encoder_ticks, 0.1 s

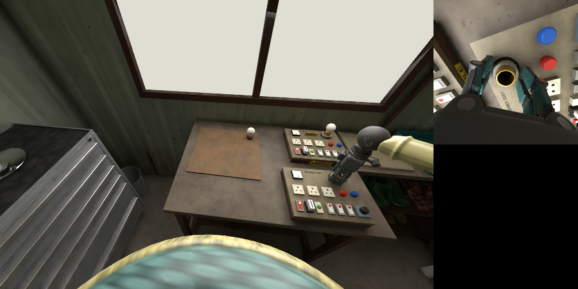R joints 107 74 60 112 90 76 157, 637 -457 73, 0 1 -100, -86 50 0, 58. Torso joints 640. Base. Camera 130 13 691, 70 12 -71, 17 -99 0
3264,2886,2736,3323,3068,2908,3840,58,640,0,0,2048

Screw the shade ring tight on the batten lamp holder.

3263,2885,2736,3324,3064,2911,3569,58,641,0,0,2048
